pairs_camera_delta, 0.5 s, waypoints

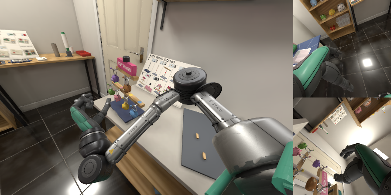R -179 7 364, 17 -73 66, -98 -17 6, 58, tips 15 10 124, 23 83 125, 6 83 125, -10 40 66, -22 39 59. L -484 148 -140, -3 71 70, 90 32 -29, 96, tips 15 12 123, 21 -106 124, 4 -106 125, -13 -107 122, -28 -104 102. Base. Head -31 23. Camera 1219, 12 -82 -56

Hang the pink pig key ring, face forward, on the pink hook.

done
